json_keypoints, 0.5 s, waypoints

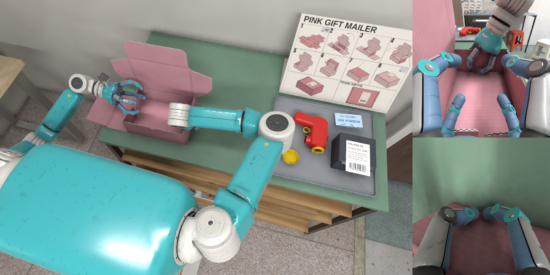R 450 -73 845, 45 2 -89, -69 64 -34, 22, tips 0 -13 122, 13 0 122, 0 22 122, -20 0 123. L 423 114 942, 3 -99 -11, -70 -10 70, 71, tips 0 42 123, 42 0 123, 0 -42 123, -42 0 123. Base. Camera -16 -289 1723, 42 15 -90, 29 -96 -2
{"right": {"points": [395.6, -74.8, 951.9, 464.6, -86.2, 852.2, 435.7, -59.3, 837.9], "thumb": [0.0, -13.4, 122.3], "index": [12.6, 0.0, 122.2], "middle": [0.0, 21.9, 122.0], "ring": [-20.3, 0.0, 122.5]}, "left": {"points": [419.0, 233.6, 954.9, 391.2, 109.7, 973.5, 455.0, 119.1, 909.6], "thumb": [0.0, 42.1, 123.1], "index": [41.6, 0.0, 123.4], "middle": [0.0, -42.1, 123.1], "ring": [-41.7, 0.0, 123.2]}, "base": [0.0, 0.0, 0.000]}

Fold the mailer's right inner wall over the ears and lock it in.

{"right": {"points": [394.1, -71.8, 936.2, 469.3, -89.8, 840.6, 433.4, -55.1, 820.9], "thumb": [0.0, -20.3, 123.6], "index": [19.4, 0.0, 123.3], "middle": [0.0, 27.6, 123.2], "ring": [-21.4, 0.0, 122.6]}, "left": {"points": [421.1, 234.2, 944.2, 391.1, 110.3, 967.8, 458.2, 119.3, 897.0], "thumb": [0.0, 41.5, 123.4], "index": [41.5, 0.0, 123.5], "middle": [0.0, -48.7, 122.9], "ring": [-44.5, 0.0, 123.1]}}
